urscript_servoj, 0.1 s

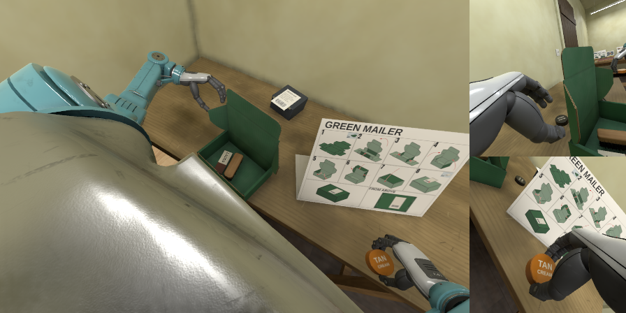R joints 58 67 -96 129 23 -43 52, 345 -204 127, 0 0 -100, 82 57 0, 50, tips 15 14 124, 21 80 125, 4 78 125. L joints 14 44 21 54 106 -98 -63, 382 447 185, -1 -70 -72, -76 47 -45, 48, tips 15 -15 124, 22 -78 125, 4 -78 126. Torso joints 418. Base. Head 45 60. Camera 83 48 658, 36 36 -86, 71 -71 0
servoj([1.0100, 1.1708, -1.6763, 2.2521, 0.4044, -0.7498, 0.9096]) # right
rq_move(121) # right
set_thumb([0.015, 0.014, 0.124]) # right
set_index([0.021, 0.080, 0.125]) # right
set_middle([0.004, 0.078, 0.125]) # right
servoj([0.2498, 0.7600, 0.3699, 0.9376, 1.8446, -1.7129, -1.1020]) # left
rq_move(128) # left
set_thumb([0.015, -0.015, 0.124]) # left
set_index([0.022, -0.078, 0.125]) # left
set_middle([0.004, -0.078, 0.126]) # left
set_torso([0.418])
set_base([0.000, 0.000, 0.0000])
set_head([0.7833, 1.0412])

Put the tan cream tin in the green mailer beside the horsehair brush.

servoj([1.0104, 1.1700, -1.6761, 2.2528, 0.4047, -0.7513, 0.9098]) # right
rq_move(161) # right
set_thumb([0.016, 0.028, 0.122]) # right
set_index([0.020, 0.071, 0.124]) # right
set_middle([0.005, 0.074, 0.124]) # right
servoj([0.3055, 0.7420, 0.3256, 0.9219, 1.8225, -1.7110, -1.0999]) # left
rq_move(127) # left
set_base([-0.002, 0.003, 0.0222])
